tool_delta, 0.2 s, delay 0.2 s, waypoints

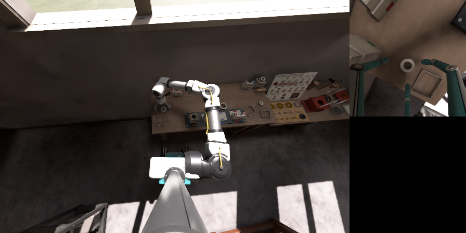R -114 990 468, 0 100 0, 10 0 -100, 101, tips 0 -68 200, 44 26 200, -45 26 200. Base. Camera 1058, 0 93 36, 100 0 0

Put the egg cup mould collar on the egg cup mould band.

R500500516500500500499t500499500i500500500m500500500 B500500500
